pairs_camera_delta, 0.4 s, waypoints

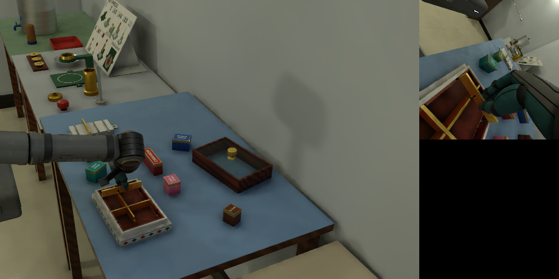R -222 118 1204, 11 77 63, -54 -48 69, 0, tips 13 33 105, 20 45 105, 6 44 106. Base. Camera 771, 3 -87 -50

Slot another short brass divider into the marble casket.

position x=-1 y=+5 z=+5 rotation rx=-1.1 ry=-1.8 rz=-1.8 thumb thumb_x=+0 thumb_y=+12 thumb_z=-4 index index_x=-1 index_y=-5 index_z=-2 middle middle_x=-1 middle_y=-8 middle_z=-4 | base forward=+0 left=+0 turn_left=+0.0
